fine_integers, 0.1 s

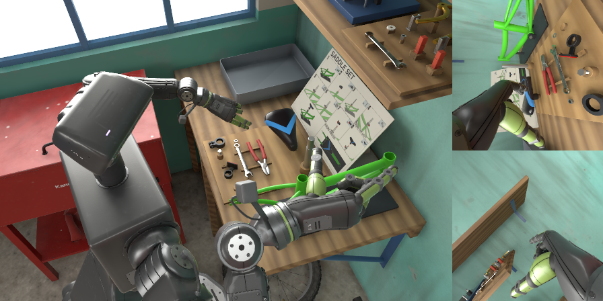R 363 -306 1430, 85 53 0, 52 -84 18, 72, tips 15 -12 123, 15 105 124, 6 44 74, -10 40 66, -21 39 59. L 498 341 925, 64 21 -74, -31 95 0, 96, tips 15 12 123, 24 -105 124, 6 -106 125, -10 -40 66, -21 -39 60. Base. Camera 31 -550 1898, 28 59 -75, 88 -47 -5
36345,-30576,143045,-19156,-7342,-20177,7202,1512,-1231,12299,1514,10540,12369,595,4402,7447,-969,4017,6585,-2124,3894,5944,49751,34075,92525,-3767,23777,1518,9600,1508,1229,12299,2394,-10537,12435,609,-10615,12531,-992,-3976,6649,-2116,-3871,6013,0,0,0

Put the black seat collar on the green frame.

36327,-30565,143049,-19152,-7342,-20183,7211,1492,-1200,12307,1501,10566,12417,597,4401,7436,-971,4021,6568,-2105,3876,5986,47483,35147,91391,-4557,25167,1421,9600,1502,1195,12310,2355,-10553,12429,613,-10616,12531,-998,-4046,6581,-2093,-3910,5943,14,2,-2
